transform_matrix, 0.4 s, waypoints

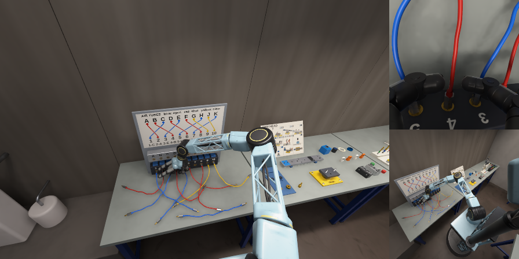R 777 214 73, 7 25 -96, -10 96 25, 21, tips 0 -24 158, 30 125 157, 0 20 160, -30 125 157. Base. Head -9 36. Camera 28 191 1004, 80 -12 -58, -15 -99 0
matrix: -0.992 -0.104 0.067 0.777 -0.083 0.963 0.255 0.214 -0.091 0.247 -0.965 0.073; gripper: 0.021; thumb: 0.000 -0.024 0.158; index: 0.030 0.125 0.157; middle: 0.000 0.020 0.160; ring: -0.030 0.125 0.157
base: 0.000 0.000 0.000
head: -0.151 0.621

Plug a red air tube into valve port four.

matrix: -0.982 0.168 0.083 0.723 0.178 0.973 0.145 0.146 -0.057 0.157 -0.986 0.105; thumb: 0.000 -0.023 0.159; index: 0.030 0.125 0.156; ring: -0.030 0.124 0.157
base: 0.000 0.000 -0.001
head: -0.154 0.622
